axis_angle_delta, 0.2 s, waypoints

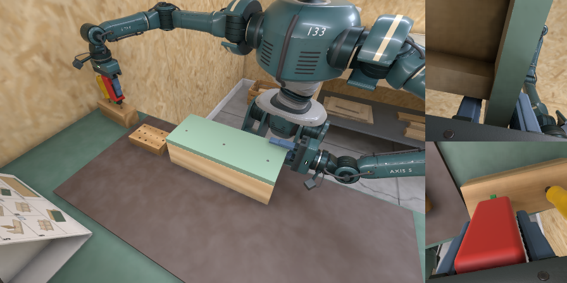R 423 -562 1009, 1 -1 -100, 5 -100 1, 48. L 283 74 970, 17 -99 0, 0 0 100, 25. Base. Camera 750 218 1429, -55 -46 -70, -62 78 -2

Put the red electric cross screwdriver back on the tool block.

right position: -0.1 -0.1 0.0; rotation: 0.91 -0.16 -0.39 0.1; gripper: 7.0
left position: 0.0 0.0 0.0; rotation: -0.02 -0.77 0.64 0.1; gripper: 0.0
base: 0.0 0.0 0.0
